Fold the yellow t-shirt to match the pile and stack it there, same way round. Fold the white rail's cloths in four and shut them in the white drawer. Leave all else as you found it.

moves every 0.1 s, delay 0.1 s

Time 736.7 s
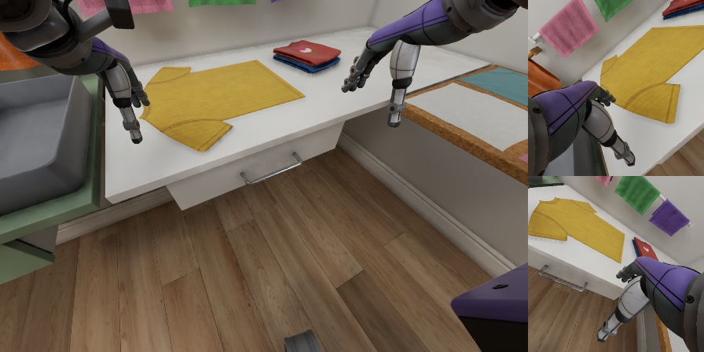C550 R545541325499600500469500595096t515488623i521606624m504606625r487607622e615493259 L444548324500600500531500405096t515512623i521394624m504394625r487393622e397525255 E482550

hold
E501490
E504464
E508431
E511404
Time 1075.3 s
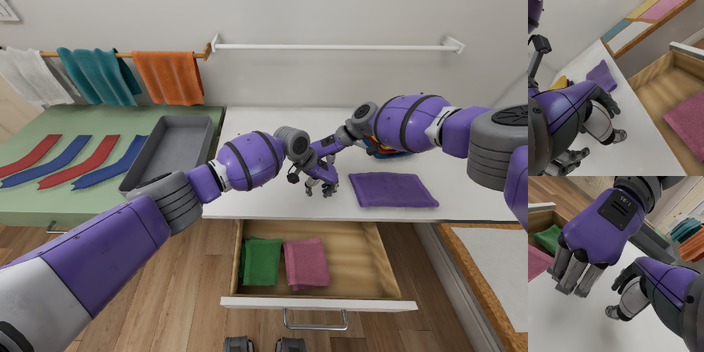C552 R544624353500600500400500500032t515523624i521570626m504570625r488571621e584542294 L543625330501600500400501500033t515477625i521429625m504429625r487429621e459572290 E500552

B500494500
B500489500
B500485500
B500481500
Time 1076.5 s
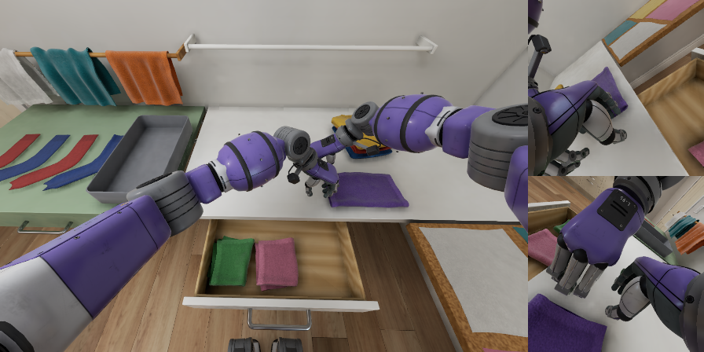C552 R544624353500600500400500501032t515523624i521570626m504570625r488571621e586542293 L543625330501600500400501500033t515477625i521429625m504429625r487429621e461572290 E500552

R500500500 B500462500
B500462500
B500463500
B500464500
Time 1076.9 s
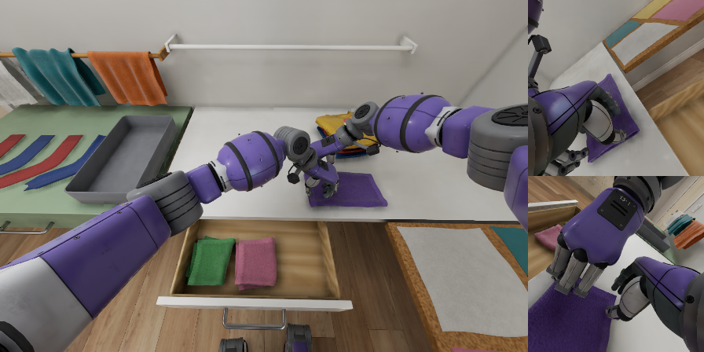C552 R544624353500600500400500501032t515523624i521570626m504570625r488571621e584543293 L543625330501600500400501500033t515477625i521429625m504429625r487429621e459571290 E500552

B500466500
B500468500
B500471500
B499474500
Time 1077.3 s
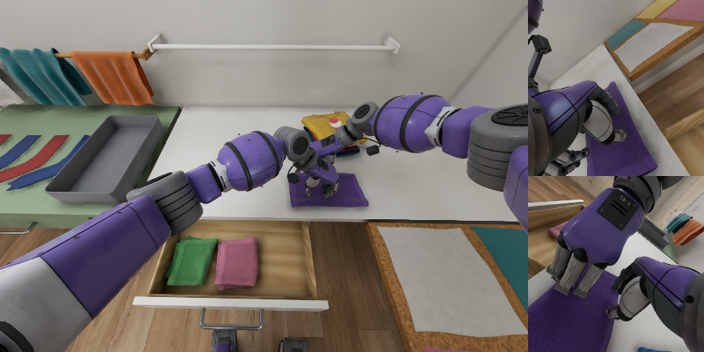C552 R544624353500600500400500500032t515523624i521570626m504570625r488571621e585543294 L543625330500600500400500500033t515477625i521429625m504429625r487429621e460571290 E500552

B499477500
B500482500
B500486500
B500490500
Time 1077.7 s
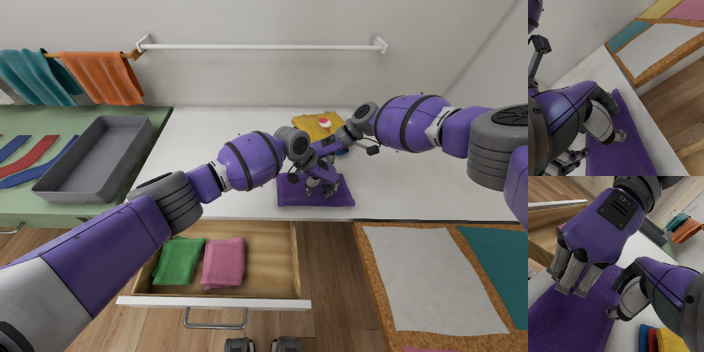C552 R544624353500600500400500500032t515523624i521570626m504570625r488571621e584543294 L543625330500600500400500500033t515477625i521429625m504429625r487429621e459572290 E500552

B500495500
hold
hold
R499502500t500498500i500502500m500502500r500502500 L499502500t500502500i500498500m500498500r500498500
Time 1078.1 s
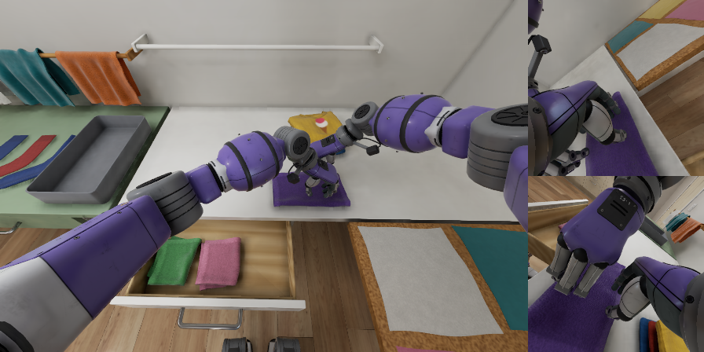C552 R544624353500600500400500500032t515523624i521570626m504570625r488571621e584543294 L543625330500600500400500500033t515477625i521429625m504429625r487429621e459571290 E500552

R499504500t500494500i500506500m500506500r500506500 L499503500t500506500i500494500m500494500r500494500
R499505500500500501500 L498505500
R497505500 L497505501
R497506499 L497507501
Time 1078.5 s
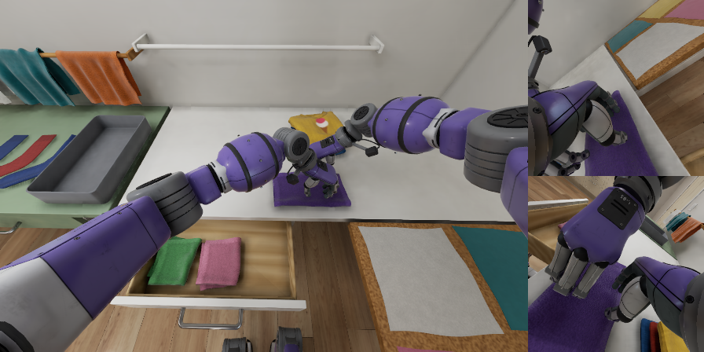C552 R543626353499600500400499500042t515518624i521576626m504576625r488576621e583544294 L542626330500600500400500500043t515482625i521424625m504424625r487424621e459572290 E500552

R497507500 L497507500
R498508500500500501500 L497507500
R497507499 L497507501
R498506500 L497506501
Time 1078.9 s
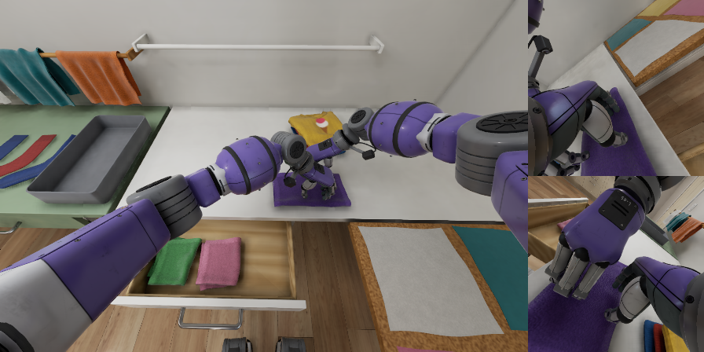C552 R542629353498600500400498500044t515518624i521576626m504576625r488577621e581547294 L541629331501600500400501500044t515483625i521424625m504423625r487424621e459573289 E500552

R497506500500499501500 L498505500
R498506500 L498505500
R498504500 L499504500
R499502500 L499502500
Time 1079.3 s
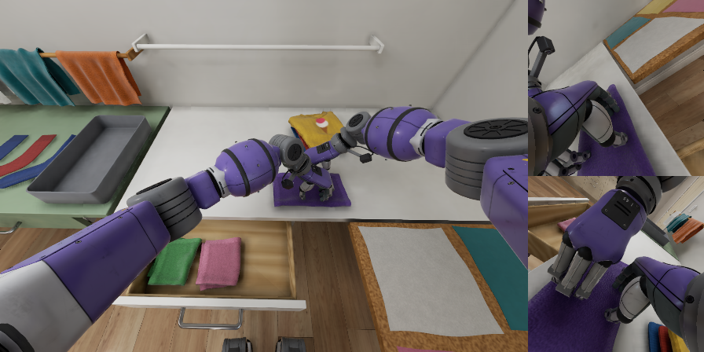C552 R541631353497600500400497499044t515518624i521576626m504576625r488577621e579549294 L540631331501600500400501500044t515483625i521424625m504423625r487424621e458574289 E500552

hold
hold
hold
R500501500 L500502500
R500503500 L500504500
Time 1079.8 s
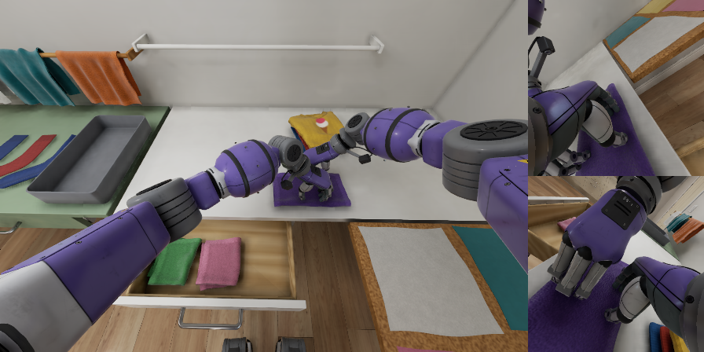C552 R541632353497600500400497500044t515518624i521576626m504576625r488577621e579549294 L540632331501600500400501500044t515483625i521424625m504423625r487424621e458574289 E500552

R500506500 L500505500
R500507500 L500506500
R500506499 L500505500
R500505499 L500505500
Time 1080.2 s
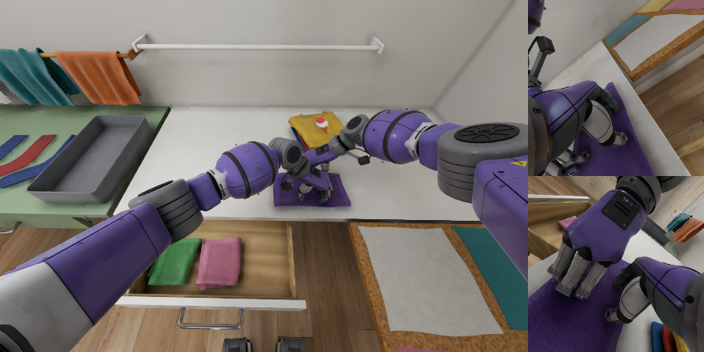C552 R541633353497600500400497500044t515517624i521576626m504576625r488577621e578550294 L540634331501600500400501500044t515483625i521424625m504424625r487424621e459575288 E500552

L500504500500500501500
R500504500m499500500
hold
Lt500499500i499499501
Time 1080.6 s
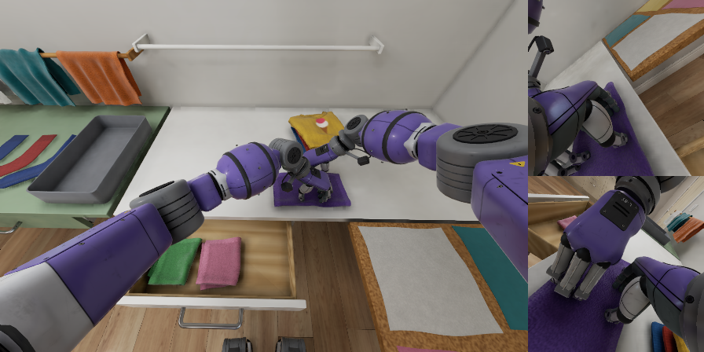C552 R541633353498600500400498500044t515517624i521576626m504576625r488577621e578550295 L540634331500600500400500500044t515483625i521424625m504424625r487424621e459575288 E500552

R501503500i500501500
hold
Li500499500
R500503500 L499503500
hold
Rm500501501 Lt501498500
Li500499500
Rt500505500i500495500m500495500r500495500 Lt500494500i500505500m500504500r500505500
Lm500505500
Ri500495500m500495500 Lt500495500i500506500r500505500
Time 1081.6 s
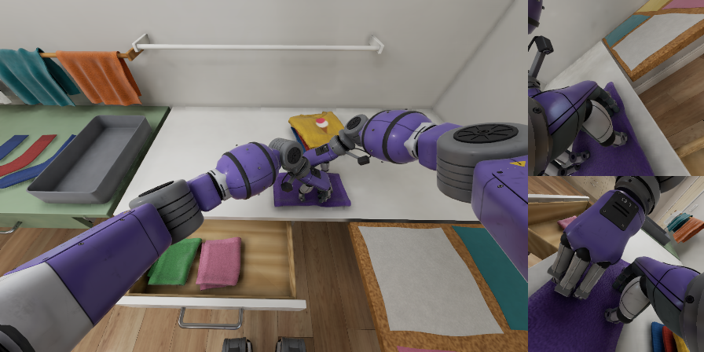C552 R541633353497600500400497500037t515520624i521572625m504572625r488572621e578550294 L540633331501600500400501500037t515479625i521428626m504428625r487428621e459575288 E500552

Rt500504500i500495500m500495500r500496500 Lt500495500i500506500m500505500r500505500
Rt500504500i500495500m500495500r500496500 Lt501495500i500506500m500504500r500505500
Rt500504500i500494500m500495500r500496500 Lt501495500i500506500m500504501r500505500
Rt500505500i500494500m500495500r500496500 Lt501494500i500506500m500504501r500505500
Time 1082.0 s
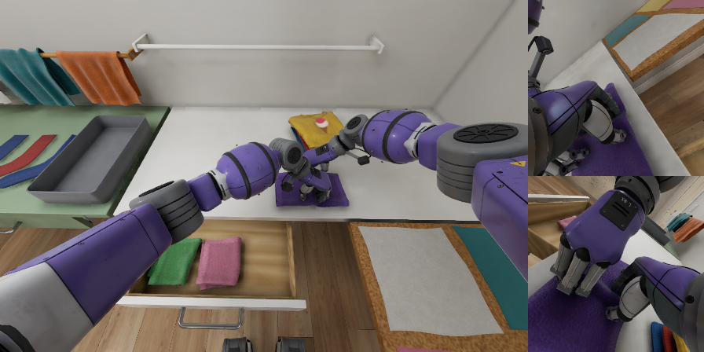C552 R541633353497600500400497500029t515522624i521566626m504567625r488568621e578550294 L540633331501600500400501500027t515475625i521434626m504432625r487434622e459575288 E500552

Ri500494500m500495500r500496500 L499504501i500507499m500505500r500505500
Rt500505500i500494500m500495500r500496500 Lt500494500i500507500m500506500r500505500
Rt500505500i500494500m500495500r500496500 L499504500t500494500i500506500m500505500r500505500
Rt500505500i500493500m500495500r500496500 Lt500493499i500506500m500505500r500505500
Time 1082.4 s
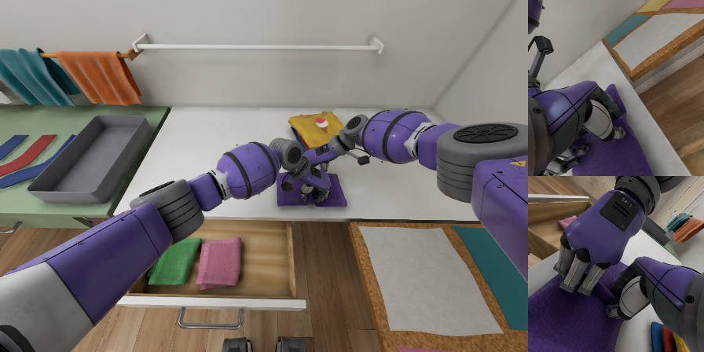C552 R541633353497600500400497500020t515526625i521561626m504561625r488563621e578550295 L540633331501600500400501500017t514471625i521439626m504438625r487439622e459575288 E500552

Rt500506500i500493499m500495500r500496500 Lt501492499i500507499m500505500r500505500
Rt500506500i500492499m500495500r500496500 L498503500t501492499i500507499m500505500r500505500
Rt500507499i500493499m500495500r500496500 Li500507499m500505500r500506500
Rt500507499i500493499m500495500r500496500 L499504500t501498499i500507499m500506499r500506500
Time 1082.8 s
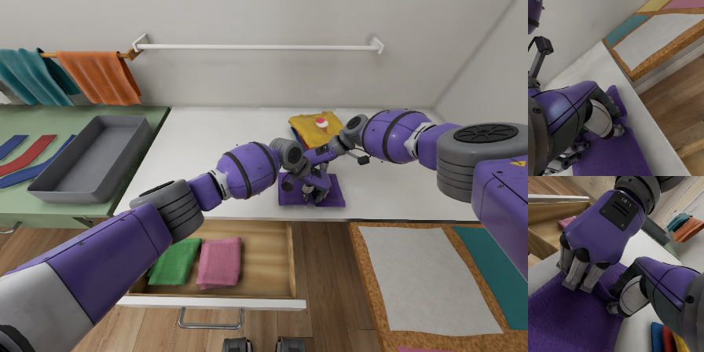C552 R541633353497600500400497500010t516530625i521555626m504555625r488558621e578550294 L540633331501600500400501500009t514468625i521444626m504444626r487445622e459575288 E500552

Rt499503499i500493498m500495500r500496500 Li500502499m500506499r501507499
Ri500497499m500494500r500496500 Lm500506499r501507499
Rm500494499r500495500 Lm500506499
Rt500504499i499497499m500499499r500494500 Lm500506500
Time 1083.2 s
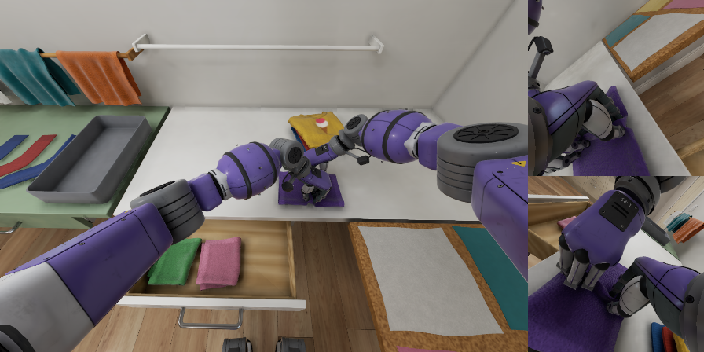C552 R540633353497600500400497500008t515529625i521553626m504551626r488553621e578550295 L540633331501600500400501500009t514471625i521445626m503448626r487450623e460575288 E500552

Rt501519495i499489496m501496497r500494500 Lt502489498i500505499m501503499
R502503500t503533487i498481492m501492495 Lt503474491i499513495m501506496
R501503500t505540481i498476488m501489494 Lt505461482i498520490m501511493
Ri497476488m501488494 Lt507459480i498522489m501513493
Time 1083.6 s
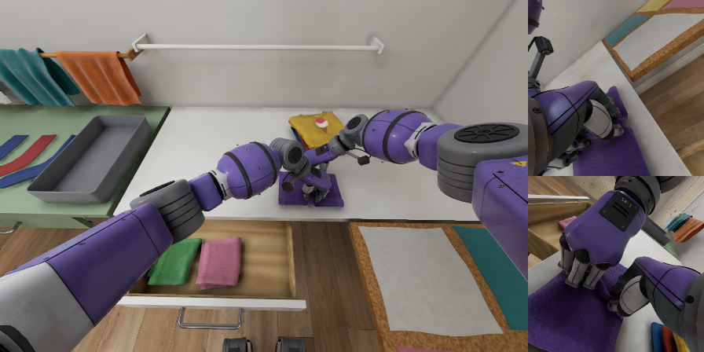C552 R541633353497600500400497500003t516534624i521552626m504551625r488547622e578550294 L540633331501600501400501500002t513466624i522448625m502449625r487450623e460575288 E500552

Rt504539481i497476488 L498504500
Ri497475488m501487494
Rt504539480i497474487 Lt507461480i497522489m503513494
R501504500t504539480m499486493 L498505500i497523489
